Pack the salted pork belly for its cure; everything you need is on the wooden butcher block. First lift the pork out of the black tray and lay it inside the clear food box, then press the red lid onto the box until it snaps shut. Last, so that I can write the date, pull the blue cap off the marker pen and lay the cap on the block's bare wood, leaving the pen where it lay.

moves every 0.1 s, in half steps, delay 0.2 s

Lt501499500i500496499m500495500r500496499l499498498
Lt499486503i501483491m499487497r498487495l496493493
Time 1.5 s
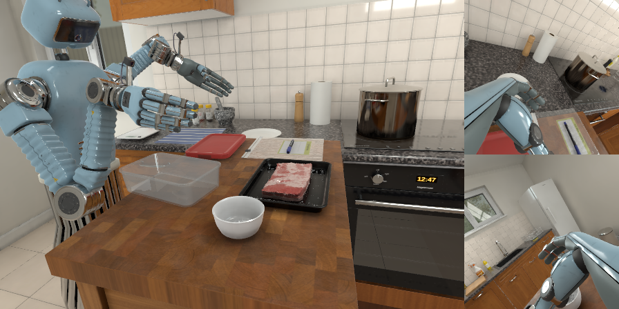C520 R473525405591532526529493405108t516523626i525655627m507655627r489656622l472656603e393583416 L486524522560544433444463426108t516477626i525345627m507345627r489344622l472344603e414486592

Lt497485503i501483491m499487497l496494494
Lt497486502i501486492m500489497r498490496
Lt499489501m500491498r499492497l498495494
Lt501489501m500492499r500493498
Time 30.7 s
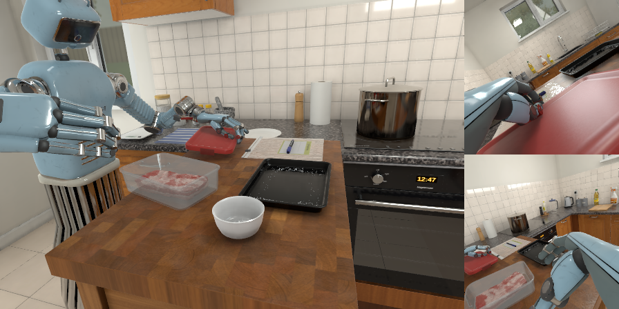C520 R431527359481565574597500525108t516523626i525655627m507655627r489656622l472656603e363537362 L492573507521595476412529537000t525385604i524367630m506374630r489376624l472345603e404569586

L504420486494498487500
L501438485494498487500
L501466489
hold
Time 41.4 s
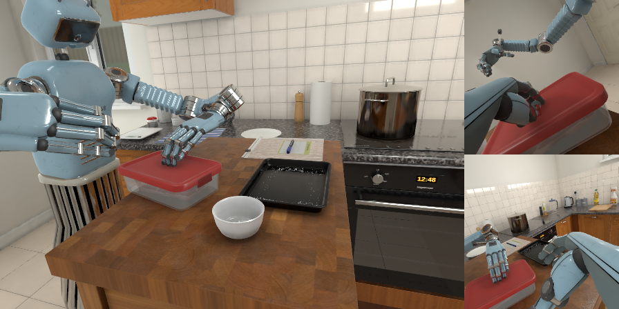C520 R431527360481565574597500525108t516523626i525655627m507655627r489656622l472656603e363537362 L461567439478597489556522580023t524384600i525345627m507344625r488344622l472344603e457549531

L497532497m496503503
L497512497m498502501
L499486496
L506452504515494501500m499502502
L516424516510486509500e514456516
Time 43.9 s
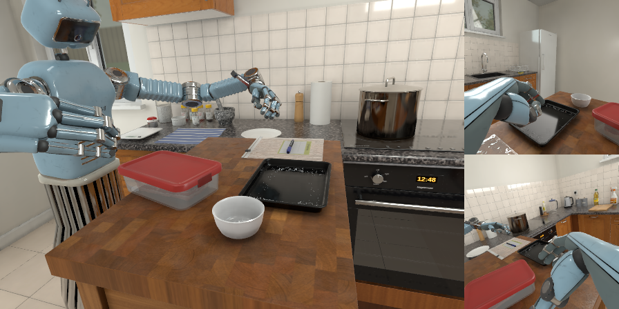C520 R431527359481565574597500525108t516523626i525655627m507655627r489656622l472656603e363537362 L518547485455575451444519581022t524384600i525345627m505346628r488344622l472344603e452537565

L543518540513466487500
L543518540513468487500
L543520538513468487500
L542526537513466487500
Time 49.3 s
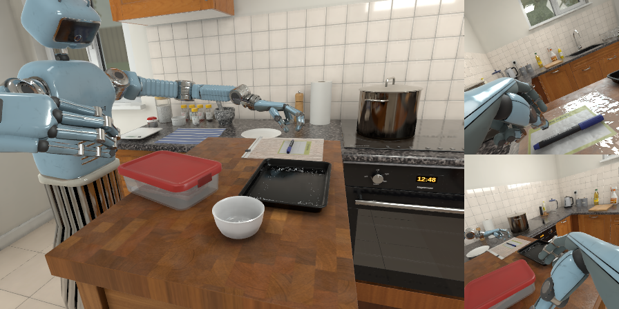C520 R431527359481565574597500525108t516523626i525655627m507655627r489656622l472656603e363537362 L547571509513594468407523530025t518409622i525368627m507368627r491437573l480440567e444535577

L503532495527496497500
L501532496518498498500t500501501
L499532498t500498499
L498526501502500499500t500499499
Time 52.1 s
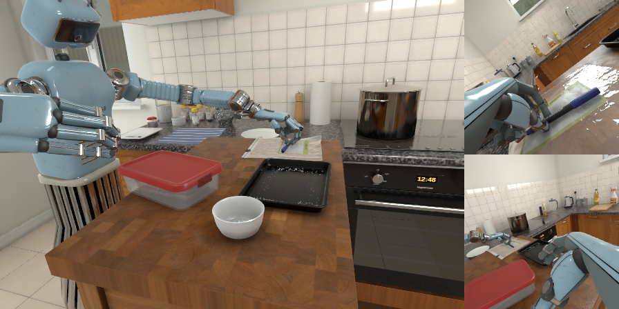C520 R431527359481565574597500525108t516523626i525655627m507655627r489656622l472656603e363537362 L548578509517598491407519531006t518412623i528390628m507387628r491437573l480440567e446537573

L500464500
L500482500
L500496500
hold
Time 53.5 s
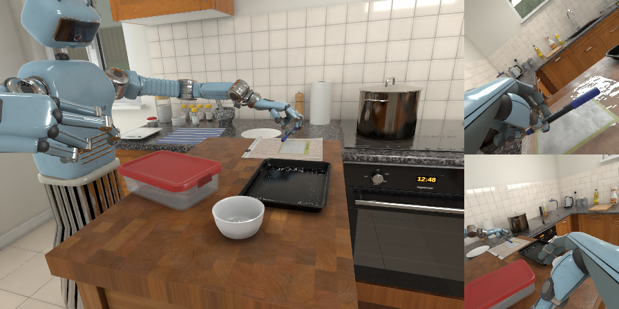C520 R431527359481565574597500525108t516523626i526655627m507655627r490566583l479563588e363537362 L548570509517598491407519531006t518412623i527390628m507387628r491437573l480440567e447533574

R501500502t500503500i500496500m500496500r500499494l501501495 L498498501
R512500517499502504500t500516501i500488500m500488500l501500498e489496498 L489490493499502498500
R525500538496508512500t500511500i500488500m500488500r500500497e480496496 L478482484500506494500
R537500559494512519500t500509500i500488500m500488500e485500499 L464474476498508488500
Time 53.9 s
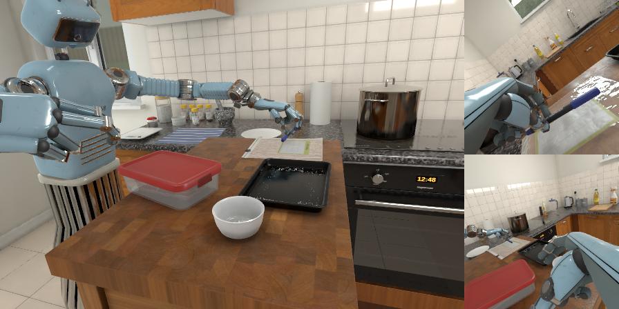C520 R431527359481565574597500525108t516524627i526654627m507654627r491563575l479561564e363537362 L548570509517598491407519531006t518412623i527390628m507387628r491437573l480440567e447533574

R549502576493516522500t500508500i500488500m500488500 L454468471496512487500
R558502584491518524500i500488500m500488500 L448462465495514485500
R559502588490518527500t500507499i500488500m500488500 L445462462497514484500
R559502588490518527500t500505499i500488500m500488500 L444462460497516484500
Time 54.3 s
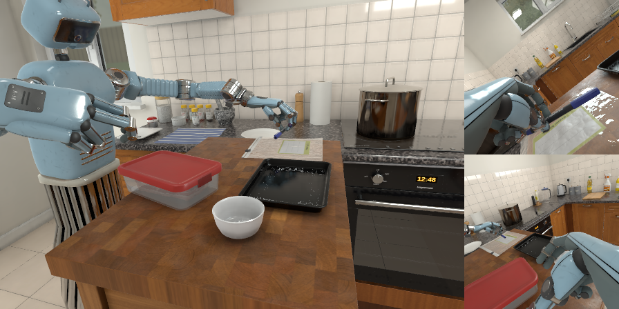C520 R441528373478565573598516515081t516537630i526635627m506635627r491563572l479561563e361536361 L540564503525596487412528537006t518412623i527390628m507387628r491437573l480440567e442534579

R561502587489520525500t500508500i500489500m500489500 L442462458494516483500
R561502587489520525500t500511500i500495500m500495500 L442464458494516483500
R560502590489520525500t500511500i500497500m500496500 L442466458496516482500
R560502590490520527500t500511499 L442466458496516482500
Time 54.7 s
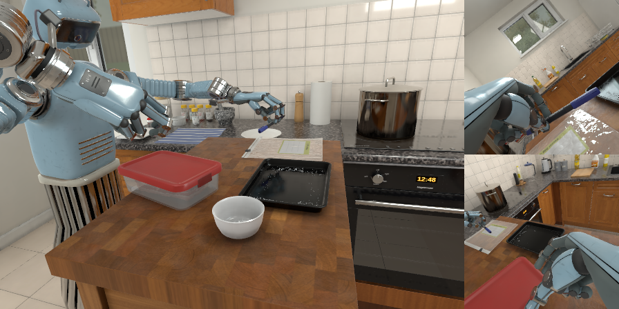C520 R452529390475566571594534502060t516545628i526621627m506622627r491563572l479561563e368531361 L529556495534592482420539545006t518412623i527390628m507387628r491437573l480440567e439535582

R561502587490520527500t500503500i500495500m500495500r500500498l501500499 L439466457494516483500e487514506
R561502587489520525500t500501500i500499500m501500500r500500499l501500500 L439468457494516483500e491514503
R559502588489520525500t500506500i500497500m500497500r500500498l501500500 L439470457496518482500
R557502588490518527500t500503500i500502500m500502500r499500500 L441472457496518482500
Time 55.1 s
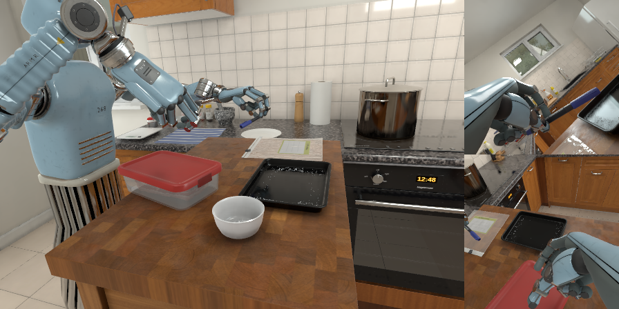C520 R465529409471566569584552486044t516557627i526618627m506617627r491563572l479561562e387523366 L516548485544586474431551552006t518412623i527390628m507387628r491437573l480440567e436538584

R557502588489518525500e593450570 L442474459494516483500
R550508586491518522500e576452567 L445476462494514483500
R539514584491514518500e562462566 L450480464495514485500
R527516569494510513500e543468551 L461484471498512488500
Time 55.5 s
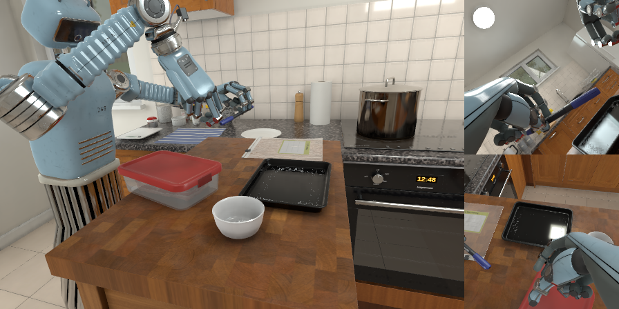C520 R478530428467565569568566470041t516560628i526618627m507618627r490563572l480561562e409514379 L504541475552578466446561558006t518412623i527390628m507387628r491437573l480440567e435543583

R517512551496508508500e530478538 L470488479499508490500
R507508527499504504500e515492520 L481492487498506494500
hold
hold
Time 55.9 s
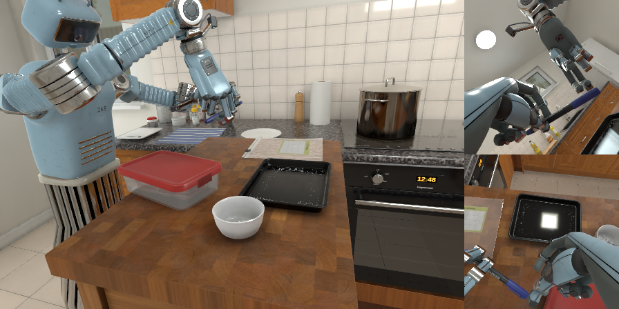C520 R485533444465564568557572461042t516560628i526618627m507618627r490563572l479561562e420507392 L494537468557572459458568560006t518412623i527390628m507387628r491437573l480440567e434548581

L500500500
hold
hold
R499500498
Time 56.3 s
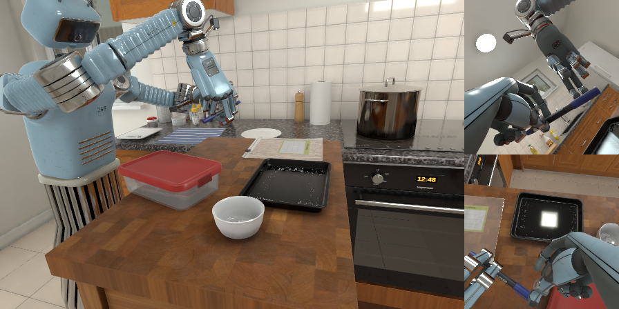C520 R485533444465564568557572461042t516560628i526618627m507618627r490563572l479561562e420507392 L494537468556571458458568561006t518412623i527390628m507387628r491437573l480440567e434548581

R501500497
hold
hold
hold
R492510513500502500500t500508499i500495500m500495500
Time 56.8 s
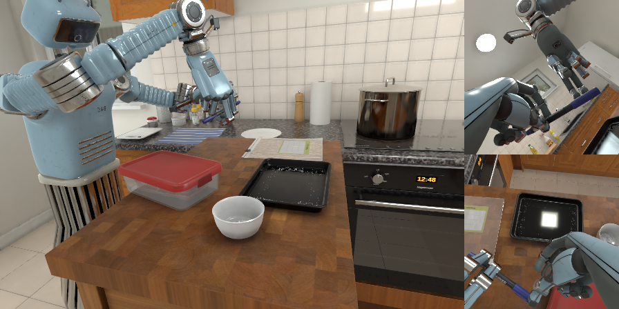C520 R486534444465564568557572461042t516560628i526618627m507618627r490563572l479561562e420507392 L494537468556571458458568561006t518412623i527390628m507387628r491437573l480440567e434548581

R485522524
R484526527t500503499i500495500m500495500
R487522523t500503499i500495500m500495500
R489520523t500506499i500498500m500498500r500500498l501500500
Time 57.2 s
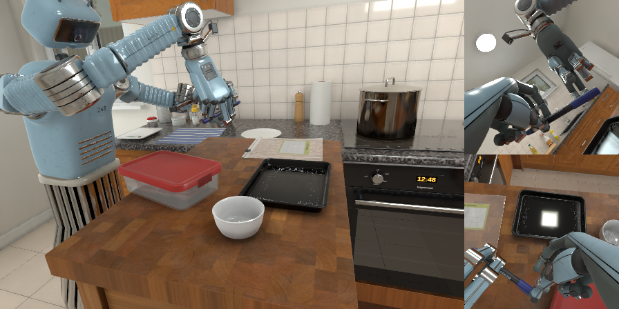C520 R483537448466564569557572461031t516566627i526613627m507614627r490563572l479561562e420510391 L494537468556572459458568561006t518412623i527390628m507387628r491437573l480440567e434548581

R490516520t500502500i500498500m500498500r500501500l501500501
R493510511t501508499i499494499m500494499r500500498l501500499
Rt500498500i500499500m500499500r500501500l501500501
hold
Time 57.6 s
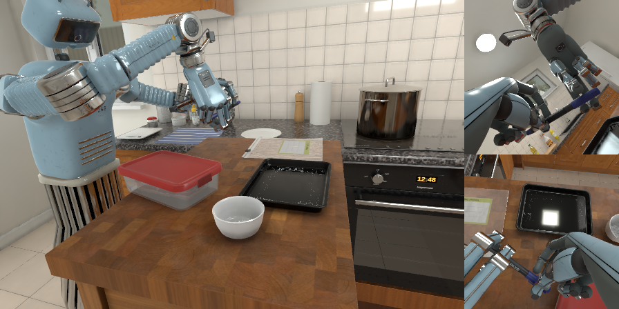C520 R481541452466564569557572461022t516570626i525609627m507609627r490563572l480561562e420512391 L494537468556571459458568561006t518412623i527390628m507387628r491437573l480440567e434548581

R500498500
Rt500500502i500495500m500495500
Rt500503500i500495500m500495500
Rt500505500i500495500m500495500
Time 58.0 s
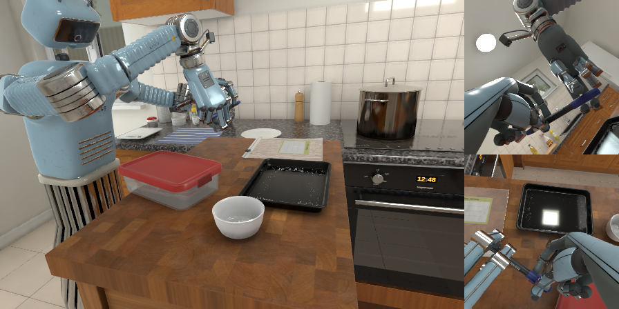C520 R482541452466564569557572461023t516569627i526608627m507609627r490563572l480561563e420512391 L494537468556571459458568561006t518412623i527390628m507387628r491437573l480440567e434548581

Rt500504499i500495500m500495500
Ri500495500m500495500
Rt500500501i500498500m500495500
Rt500498500m500499499r500500499
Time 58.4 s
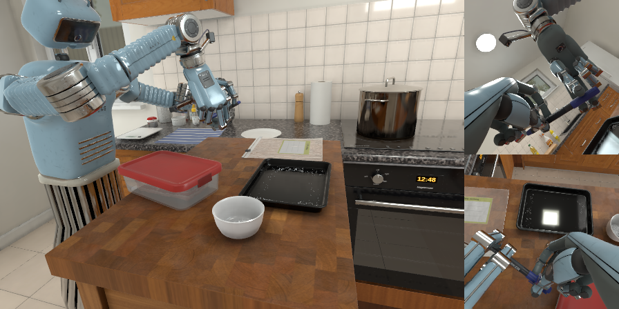C520 R481541452466564569557572461012t516573627i526602628m507602627r490563572l480561563e420512392 L494537468556571458458568561006t518412623i527390628m507387628r491437573l480440567e434548581

Rt500505499i499496499m500497499r500500496l500500497
Rt501511497i499493498m500495498
Rt501513497i499493498m500494498r500500496l501500496
Ri499492498m499493498r500500496l501500497
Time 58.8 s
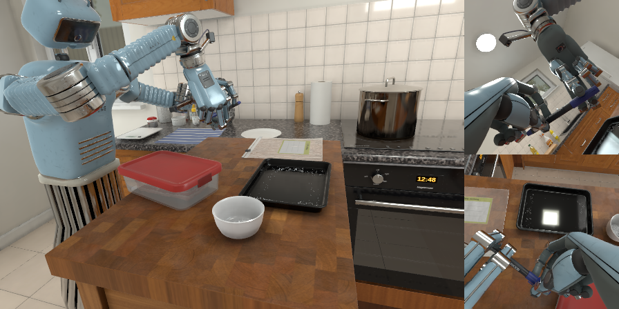C520 R481541452466564569557572461010t516573627i526600627m507600627r491563570l479561561e420512391 L494537468556571458458568561007t518412623i527390628m507388628r491437573l480440567e434548581

Rt501510494r500500496l501500497
Rt501516493i498487497m499488497r499500496l501500497
Rr499500496l500500497
Rt502515494r499500496l500500497
